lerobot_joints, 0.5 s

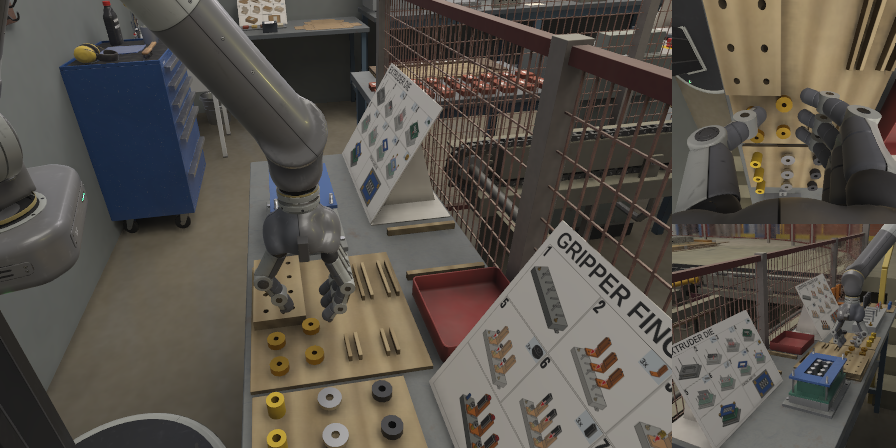R joints 47 31 26 119 -34 41 0, 485 -191 936, 0 0 -100, 97 -25 0, 43, tips 0 -36 175, 30 29 178, 0 30 178, -30 29 178. Torso joints 816. Base. Camera 340 -745 1427, 29 80 -53, 93 -36 -4
{"j1.pos": 46.7, "j2.pos": 31.2, "j3.pos": 26.1, "j4.pos": 118.7, "j5.pos": -33.6, "j6.pos": 40.5, "j7.pos": -0.5, "grip.pos": 28, "thumb_x.pos": 0.0, "thumb_y.pos": -36.3, "thumb_z.pos": 175.4, "index_x.pos": 30.3, "index_y.pos": 29.4, "index_z.pos": 178.0, "middle_x.pos": 0.0, "middle_y.pos": 29.5, "middle_z.pos": 177.8, "ring_x.pos": -30.3, "ring_y.pos": 29.3, "ring_z.pos": 177.7, "t1.pos": 816.3, "forward.pos": 0.0, "left.pos": 0.0, "turn_left.pos": 0.0}

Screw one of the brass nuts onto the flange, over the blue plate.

{"j1.pos": 45.6, "j2.pos": 33.1, "j3.pos": 24.3, "j4.pos": 118.9, "j5.pos": -34.6, "j6.pos": 37.7, "j7.pos": 1.4, "grip.pos": 28, "thumb_x.pos": 0.0, "thumb_y.pos": -34.1, "thumb_z.pos": 175.3, "index_x.pos": 30.3, "index_y.pos": 31.2, "index_z.pos": 177.9, "middle_x.pos": 0.0, "middle_y.pos": 31.4, "middle_z.pos": 177.7, "ring_x.pos": -30.3, "ring_y.pos": 31.2, "ring_z.pos": 177.7, "t1.pos": 816.3, "forward.pos": 0.1, "left.pos": 0.0, "turn_left.pos": 0.0}
